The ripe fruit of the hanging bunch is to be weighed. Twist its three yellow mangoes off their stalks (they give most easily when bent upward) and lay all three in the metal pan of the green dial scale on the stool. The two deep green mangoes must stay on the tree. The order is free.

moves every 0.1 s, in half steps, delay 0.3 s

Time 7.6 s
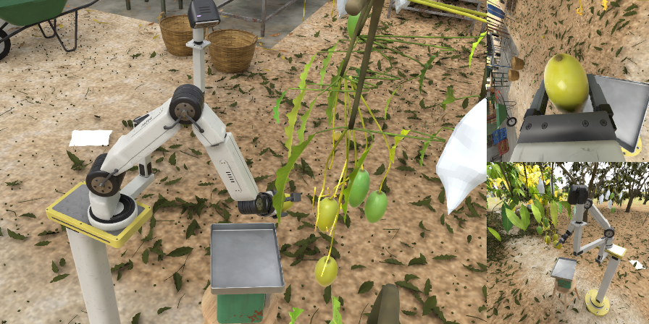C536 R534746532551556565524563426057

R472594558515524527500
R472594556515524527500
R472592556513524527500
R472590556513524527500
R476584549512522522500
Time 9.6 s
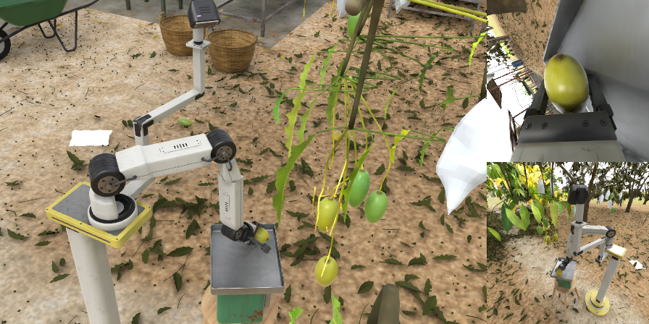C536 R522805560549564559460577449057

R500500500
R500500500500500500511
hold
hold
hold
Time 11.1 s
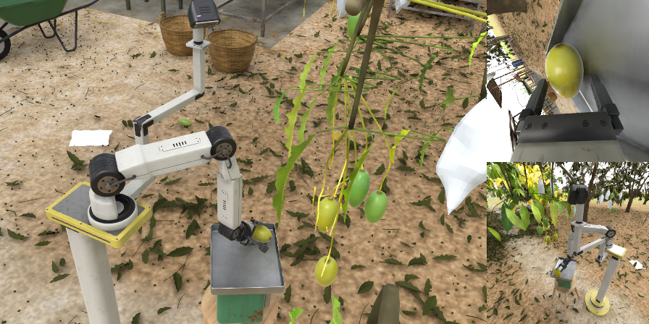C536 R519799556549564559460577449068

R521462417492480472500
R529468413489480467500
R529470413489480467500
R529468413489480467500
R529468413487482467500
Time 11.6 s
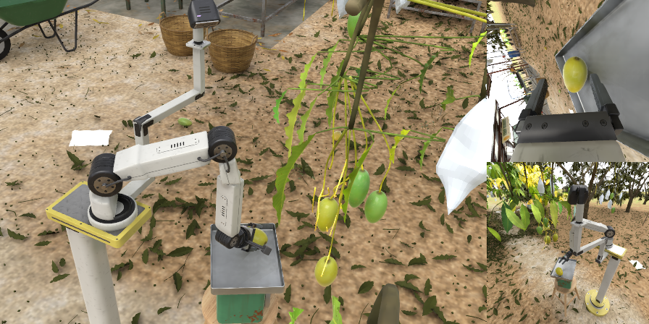C536 R521788536553558562484579440068

R529468413487482467500
R529468413487482467500
R528468415487484467500
R530468415487486467500
R529468413485486466500
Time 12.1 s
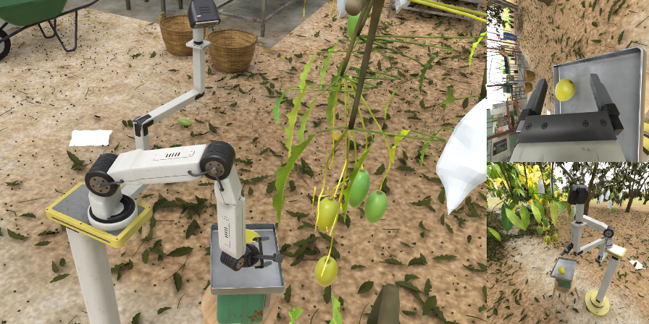C536 R530779511558547566522570432068

R529466413485486466500
R530466415485486466500
R532464418485488466500
R534460423485488466500
R537458426485490466500
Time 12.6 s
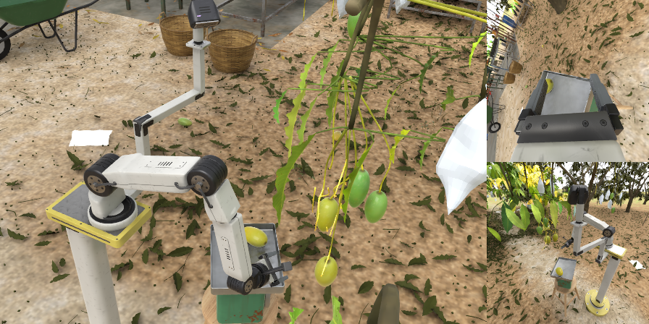C536 R538770488562537569550549428068

R541454429486490464500
R542452431484490464500
R540452437485492466500
R540454445486494471500
R531462459488496478500
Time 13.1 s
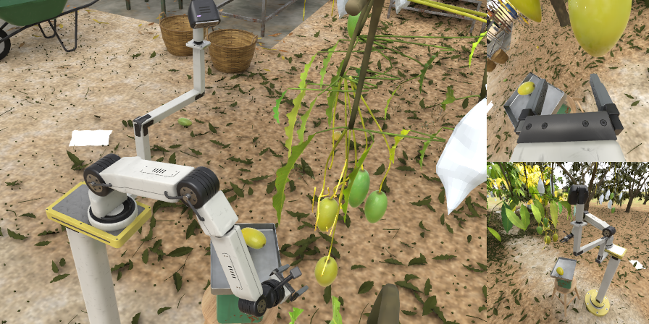C536 R547759470565527571567523429068

R523474474492498485500
R512486487497500491500
hold
R500500500
hold
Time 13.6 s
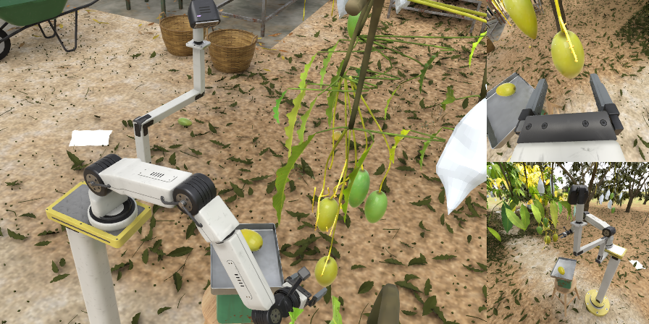C536 R554751461567521571572503431068

hold
hold
hold
hold
hold
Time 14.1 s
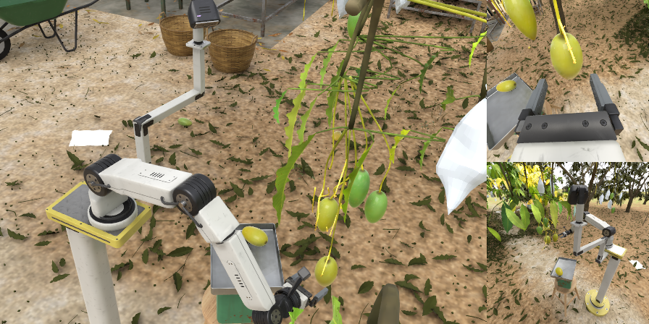C536 R554751461568521571572503430068

hold
hold
hold
hold
hold
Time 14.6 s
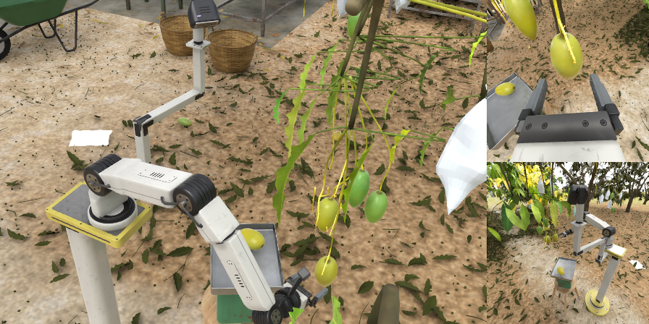C536 R554751461568521571572503430068

hold
hold
hold
hold
hold
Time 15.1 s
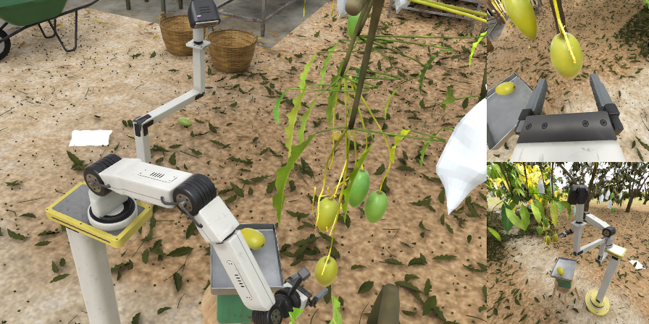C536 R554751461568521571572503430068

hold
hold
hold
hold
R501500502
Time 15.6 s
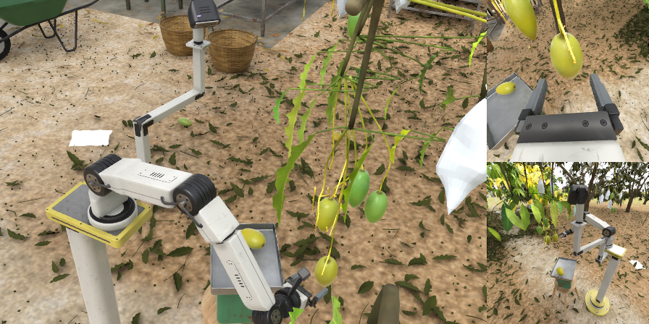C536 R554751461568521571572503430068

R514504515
R529508530
R534512538
R531510535
R529508530
R524508524
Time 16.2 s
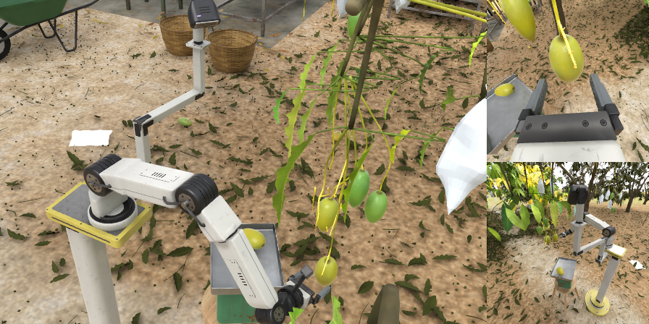C536 R558752465568521571572503431068

R520506523
R518504518
R514504515
R510504509
R505502506
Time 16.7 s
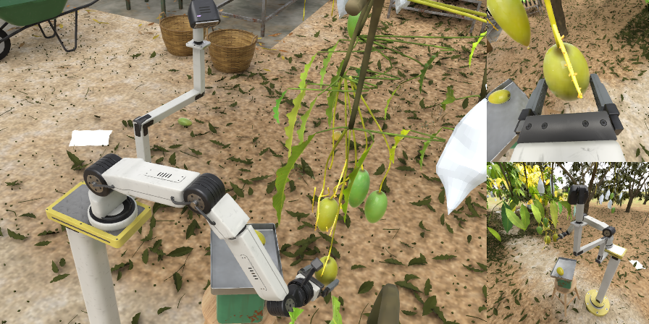C536 R565754473568521571572503430068

R503502503
hold
R500500500
hold
R500500500500500500494
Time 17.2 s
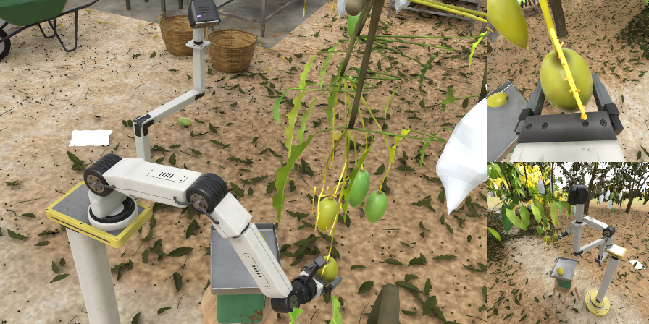C536 R566754474568521571572503430068

R500500500
R500500500500500500494
hold
R500500500500500500494
hold
R500500500500500500494
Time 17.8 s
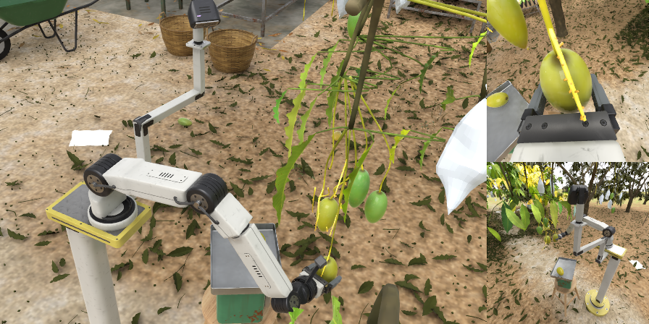C536 R566754474568521571572503430061

hold
R500500500500500500504
R498500501501500502500
R495500503505498506500
R492500506511498512500
R488498511516498515500
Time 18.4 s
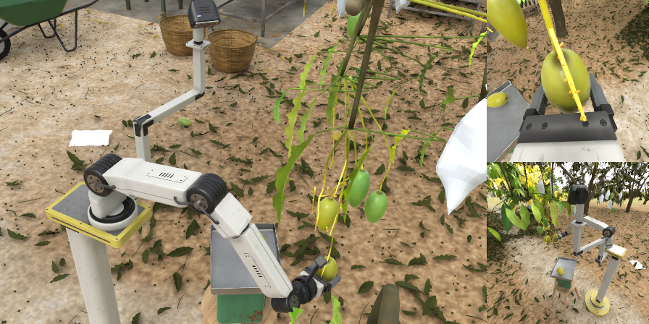C536 R566754474568521571572503430058

R485500514518496516500
R482500518518496516500
R480500519519494519500
R480502519522496524500
R483496514521494521500
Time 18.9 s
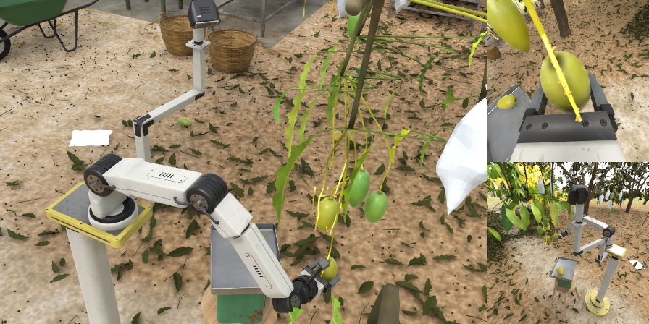C536 R565754476564520574571520433059

R482494511523494520500
R486496504521496519500
R491498503513498512500
hold
hold
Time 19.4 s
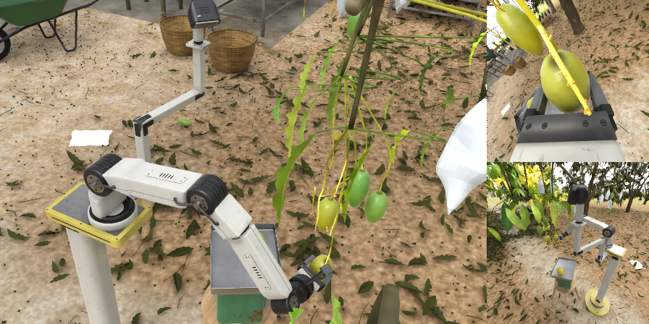C536 R561754478558517580568543441059

hold
R488500505502502507500
R473502513502502513500
R460504521504502522500
R449504530504504526500
R439502548505506531500
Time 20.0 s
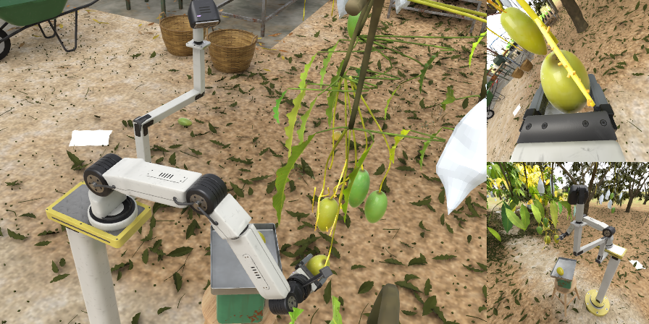C536 R558754479557519580565550442058

R433500567506506533500
R430502579506506533500
R429506581506508533500
R431516581506508535500
R432528579504510535500
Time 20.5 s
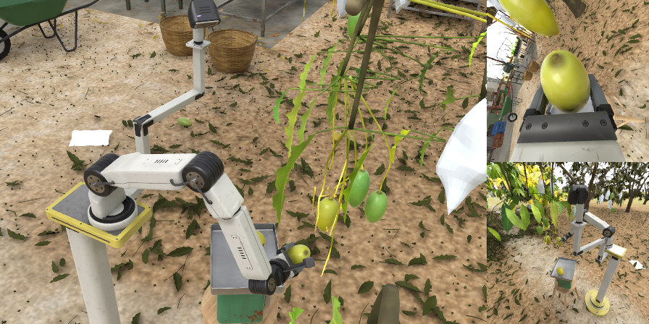C536 R540755496554532578542570442058

R435540576505510533500
R436548572505512533500
R437554570505512533500
R438554571503512532500
R438554571503514530500
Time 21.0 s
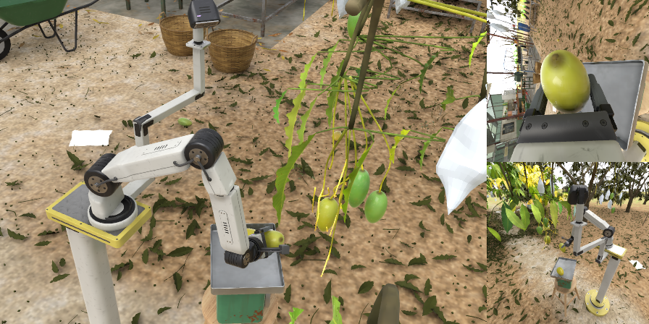C536 R524764514550544575516580442058

R437554570503514530500
R437554570503516530500
R438554571503516530500
R441552570501516530500
R445550563502516528500
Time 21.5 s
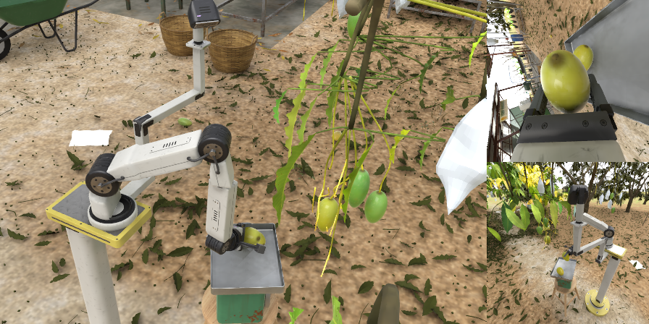C536 R507778533545555570485582445058

R458550550502514521500
R475552534502510515500
R489552522503508511500
R498552512504506507500
R502544507503504505500
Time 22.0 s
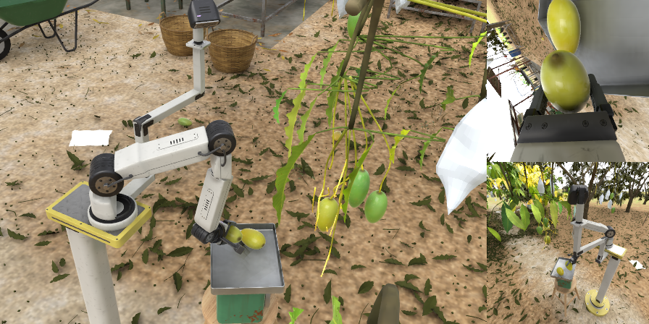C536 R495793547541564565460577450058

R503534503501502502500
R502524501
R500516500
R500508500
hold
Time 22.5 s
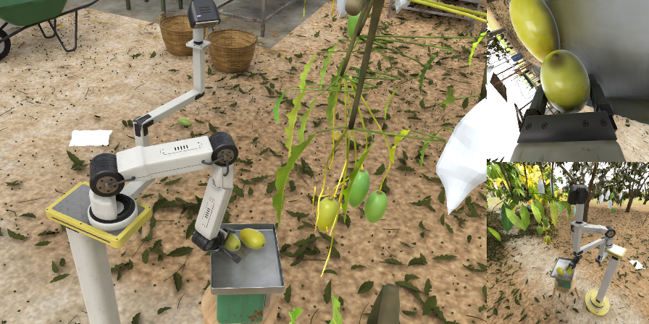C536 R495804550540564565455576453058

hold
R500500500500502500510
hold
hold
hold
